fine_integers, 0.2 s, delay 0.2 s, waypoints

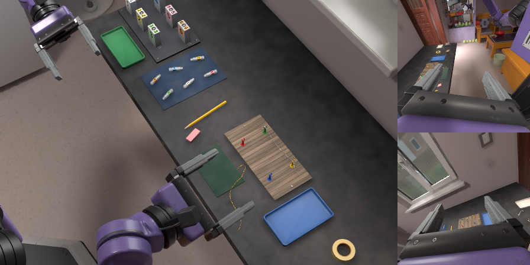R 455 -425 1192, 98 3 -21, -4 -95 -32, 94. L 433 80 1047, -8 -95 -31, -95 17 -27, 94. Camera 179 -735 2010, 31 43 -85, 79 -62 -3
45529,-42460,119172,-22562,3428,-18157,9400,43263,8020,104686,11595,-17155,11712,9400

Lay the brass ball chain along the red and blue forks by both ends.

45524,-42483,115915,-22563,3429,-18156,9400,43273,7998,101340,11592,-17151,11711,9400
